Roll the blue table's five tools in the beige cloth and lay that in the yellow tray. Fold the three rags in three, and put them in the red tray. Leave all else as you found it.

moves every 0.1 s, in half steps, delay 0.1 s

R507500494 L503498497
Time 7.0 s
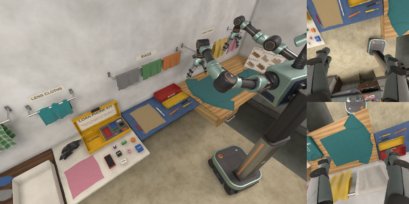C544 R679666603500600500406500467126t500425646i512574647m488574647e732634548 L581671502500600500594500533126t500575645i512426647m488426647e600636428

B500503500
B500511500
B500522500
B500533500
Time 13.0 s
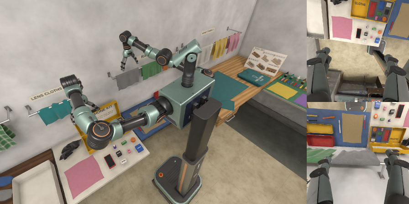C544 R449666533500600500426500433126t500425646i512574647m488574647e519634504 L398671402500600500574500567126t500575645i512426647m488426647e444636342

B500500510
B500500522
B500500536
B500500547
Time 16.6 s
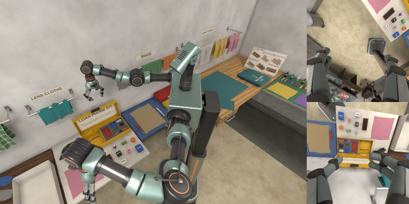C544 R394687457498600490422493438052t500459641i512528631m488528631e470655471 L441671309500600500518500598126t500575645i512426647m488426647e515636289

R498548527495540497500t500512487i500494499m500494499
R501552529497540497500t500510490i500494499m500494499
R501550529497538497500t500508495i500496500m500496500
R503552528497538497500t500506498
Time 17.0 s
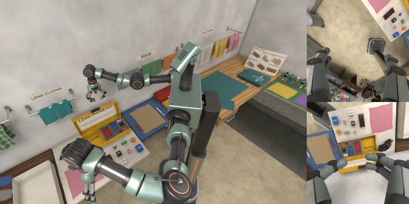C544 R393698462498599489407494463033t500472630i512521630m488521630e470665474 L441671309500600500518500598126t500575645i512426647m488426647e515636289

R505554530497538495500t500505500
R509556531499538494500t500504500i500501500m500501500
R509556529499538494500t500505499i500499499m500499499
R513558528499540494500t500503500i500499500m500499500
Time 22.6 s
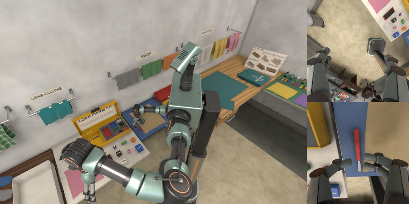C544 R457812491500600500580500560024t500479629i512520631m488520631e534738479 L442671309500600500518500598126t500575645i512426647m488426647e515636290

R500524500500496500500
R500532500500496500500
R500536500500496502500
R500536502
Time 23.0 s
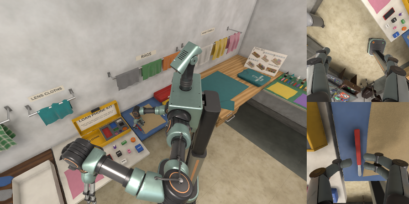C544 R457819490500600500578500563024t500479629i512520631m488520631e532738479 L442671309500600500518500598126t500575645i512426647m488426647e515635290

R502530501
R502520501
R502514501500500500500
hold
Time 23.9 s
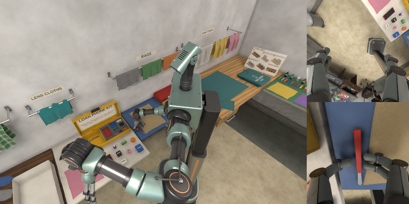C544 R457824491500600500578500563024t500479629i512520631m488520631e530737480 L442671309500600500518500598126t500575645i512426647m488426647e515636290

R502502501
hold
hold
R500500502
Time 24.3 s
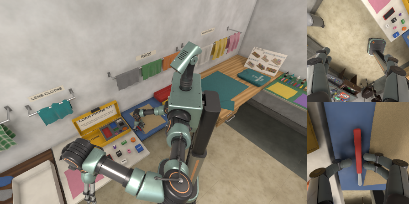C544 R457824491500600500578500563024t500479629i512520631m488520631e530737480 L442671309500600500518500598126t500575645i512426647m488426647e515636290

hold
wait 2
Rt500505500i500495500m500495500
hold
Ri500495500m500495500
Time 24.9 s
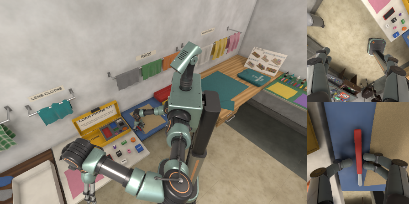C544 R457825491500600500578500563017t500482629i512517631m488517631e530737480 L442671309500600500518500598126t500575645i512426647m488426647e515636290

Rt500503501i500495500m500495500
Ri500495500m500495500
Rt500503500i500495500m500495500
Rt500499499i500499499m500500499
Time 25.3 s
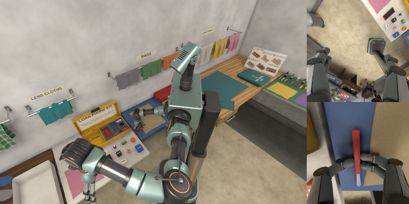C544 R457825491500600500578500563010t500485630i512512631m488512631e530737480 L442671309500600500518500598126t500575645i512426647m488426647e515636290

R502500501t500502498i500499499m500499499
R502502501i500498498m500498498
Rt500504498m500497499
R502502501t500503499
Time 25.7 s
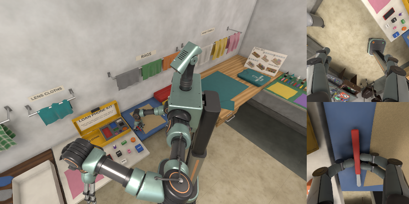C544 R457825491500600500578500563010t500485629i512512630m488512630e530737480 L442671309500600500518500598126t500575645i512426647m488426647e515636290

hold
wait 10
R502494501
R502488501
R502482500
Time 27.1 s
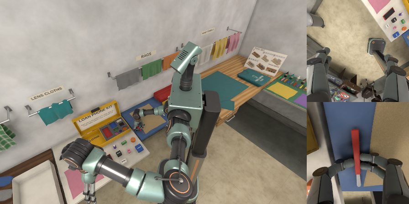C544 R457824491500600500578500563010t500485629i512512630m488512630e531737480 L442671309500600500518500598126t500575645i512426647m488426647e515635290

R502480500
R505478505500496500500
R509474510500490500500
R512470518500484500500
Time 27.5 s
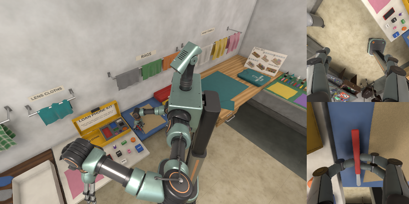C544 R457820491500600500576500565010t500485629i512512630m488512631e533738480 L442671309500600500518500598126t500575645i512426647m488426647e515636290

R515466521500478500500
R518474524500472500500
R519484528500466500500
R519490528500464500500
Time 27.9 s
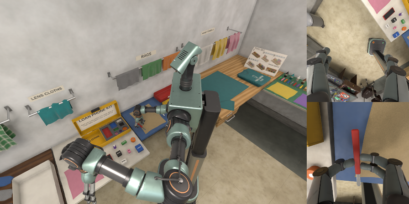C544 R460814496500600500562500579010t500485629i512512630m488512631e537739483 L442671309500600500518500598126t500575645i512426647m488426647e515635290

R519492526500464500500
R519492526500464500500
R519492526500464500500
R519494526500466500500
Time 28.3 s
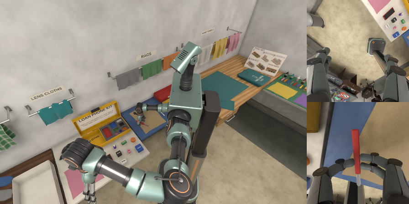C544 R464813501500600500542500591010t500485629i512512630m488512631e541739487 L442671309500600500518500598126t500575645i512426647m488426647e515635290

R518496524500464498500
R517498527500464500500
R519500526500464500500
R519500528500464500500
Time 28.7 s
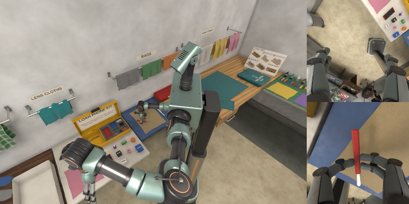C544 R468813507500600501514499599010t500485629i512512630m488512631e544739491 L442671309500600500518500598126t500575645i512426647m488426647e515635290

R519500526498466500500
R519500528500464500500
R521502528500464500500
R522504530500464500500
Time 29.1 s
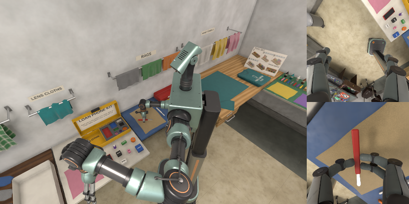C544 R471813511500600500491500600010t500485629i512512630m488512631e547738496 L442671309500600500518500598126t500575645i512426647m488426647e515636290

R521506528500464500500
R519508528500464500500
R519510526500464500500
R519512526500466500500
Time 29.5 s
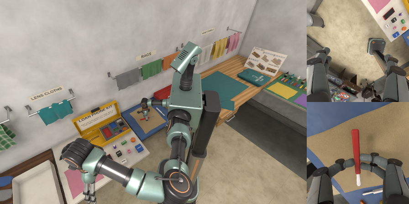C544 R475814517500600500465500594010t500485629i512512630m488512631e550737501 L442671309500600500518500598126t500575645i512426647m488426647e515636290

R518514524500466500500
R516520523500470500500
R512524518498478500500
R507526511500488500500
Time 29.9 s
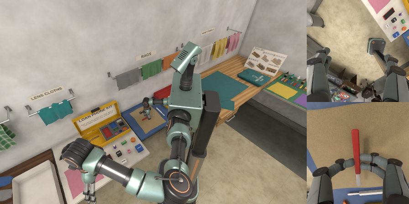C544 R478819522500600500444500583010t500485629i512512630m488512631e551737504 L442671309500600500518500598126t500575645i512426647m488426647e515635290

R506524507500494500500
R504516501
Ri500498500m500497498
R502498500500500502500
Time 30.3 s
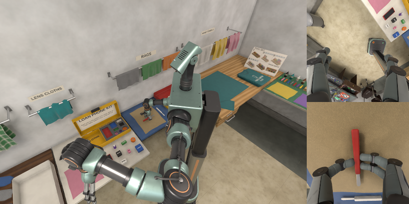C544 R479823523501600500441500581010t500485629i512512630m488512630e550737503 L442671309500600500518500598126t500575645i512426647m488426647e515635290

hold
R502498501
hold
R500502502
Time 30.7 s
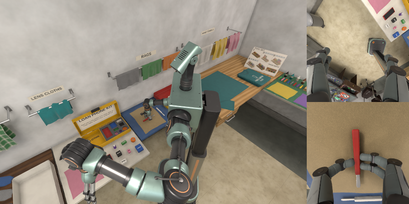C544 R479823523500600500441500581010t500485629i512512631m488511630e551737503 L442671309500600500518500598126t500575645i512426647m488426647e515635290

R500506502
R502506501
R502504501
R502502500
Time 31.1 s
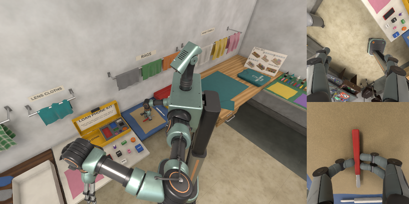C544 R479824523500600500441500581010t500485629i512512631m488511630e550737503 L442671309500600500518500598126t500575645i512426647m488426647e515635290

hold
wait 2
Rt500501499i500499499m500499499
R502500501t500501500i500499500m500499500
Rt500498500i500502500m500501500
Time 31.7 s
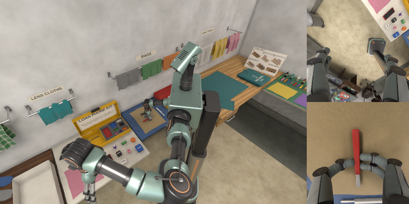C544 R478824523500600500441500581010t500485629i512512631m488512630e550737503 L442671309500600500518500598126t500575645i512426647m488426647e515635290

Rt500497500i500503500m500503500
Rt500496500i500505500m500504500
Rt500495500i500507500m500507500
Rt500497500
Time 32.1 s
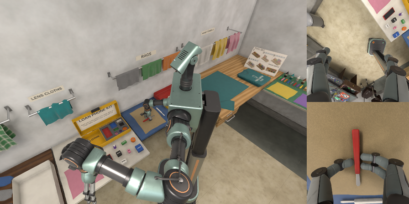C544 R479824523500600500441500581017t500481629i512516631m488515630e550737503 L442671309500600500518500598126t500575645i512426647m488426647e515635290

hold
hold
hold
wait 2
R502486501500502500500
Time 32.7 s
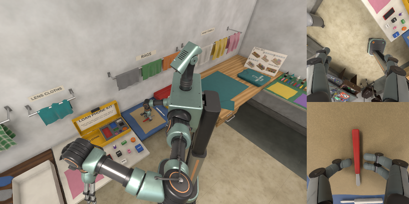C544 R479824523500600500441500581024t500479629i512520631m488520630e550737503 L442671309500600500518500598126t500575645i512426647m488426647e515635290

R505474503500504500500
R508470508500510500500
R513472511500518500500
R518474514500528500500
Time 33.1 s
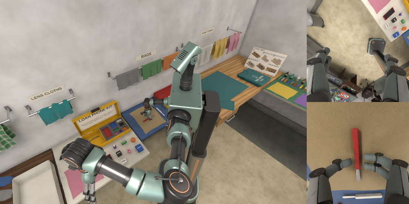C544 R479819524500600500446500584024t500479629i512520631m488520630e553736505 L442671309500600500518500598126t500575645i512426647m488426647e515635290

R523478519500534500500
R528482522498536500500
R528484524498536500500
R531488525500538500500
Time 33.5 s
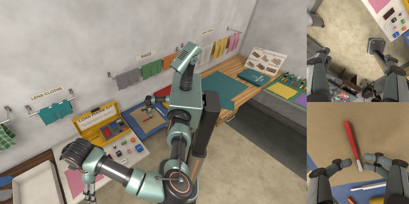C544 R485815528500600500471500596024t500479629i512520631m488520630e559734511 L442671309500600500518500598126t500575645i512426647m488426647e515635290

R531490525500536500500
R531492525500536500500
R531494527500536500500
R531496525500536500500
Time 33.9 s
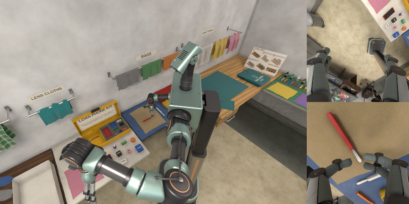C544 R491813534500600500497500600024t500479629i512520631m488520630e565730517 L442671309500600500518500598126t500575645i512426647m488426647e515635290

R531498525500536500500
R528498524500538500500
R528498522498536500500
R526500521498536500500
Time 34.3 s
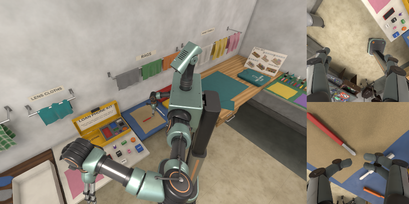C544 R496813538500600500521500598024t500479629i512520631m488520630e569726522 L442671309500600500518500598126t500575645i512426647m488426647e515635290

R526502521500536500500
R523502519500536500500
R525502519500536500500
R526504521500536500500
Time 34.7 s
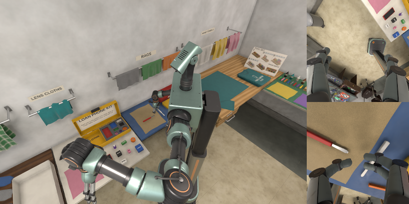C544 R501813542500600499546500589024t500479629i512520631m488520630e572723525 L442671309500600500518500598126t500575645i512426647m488426647e515635290

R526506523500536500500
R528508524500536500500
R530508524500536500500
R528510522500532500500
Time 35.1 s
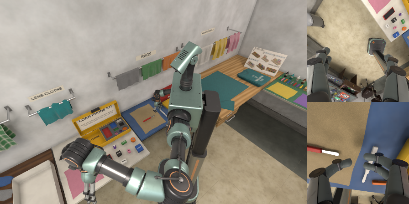C544 R507815547500600499570500571024t500479629i512520631m488520630e575720529 L442671309500600500518500598126t500575645i512426647m488426647e515635290

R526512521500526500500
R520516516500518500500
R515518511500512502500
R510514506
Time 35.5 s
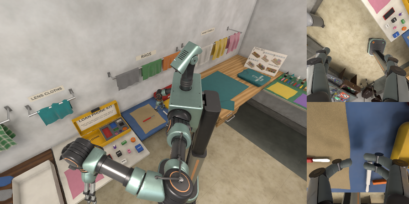C544 R511818551500600499579500561024t500479629i512520631m488520630e576719529 L442671310500600500518500598126t500575645i512426647m488426647e515635290

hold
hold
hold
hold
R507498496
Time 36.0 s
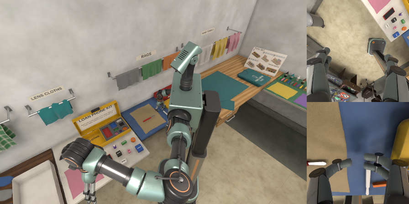C544 R512819551499600500580501560024t500479629i512520631m488520630e576719529 L442671309500600500518500598126t500575645i512426647m488426647e515635290

R513498493
R520500489
R525500486
R533498482
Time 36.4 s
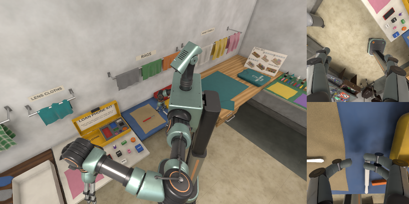C544 R516819548499600500580501560024t500479629i512520631m488520630e579718529 L442671310500600500518500598126t500575645i512426647m488426647e515635290

R540498478
R541500476500502498500
R539500476
R539502476
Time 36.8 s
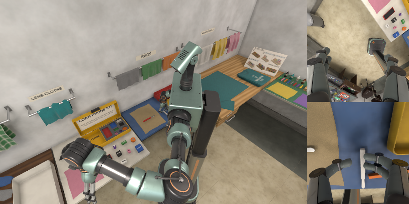C544 R524819543500600500581500559024t500479629i512520631m488520630e585715529 L442671309500600500518500598126t500575645i512426647m488426647e515635290

R538504478
R523514486
R511522493
R502522500
